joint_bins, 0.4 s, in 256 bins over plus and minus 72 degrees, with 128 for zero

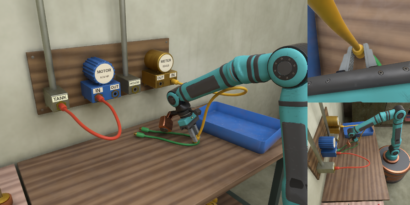R joints 2 9 112 -12 84 -12, 601 -67 780, -41 -19 -89, -26 96 -9, 23. Camera -101 778 1392, 72 -59 -37, -64 -77 -1

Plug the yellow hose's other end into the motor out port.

127 124 123 143 125 126 0
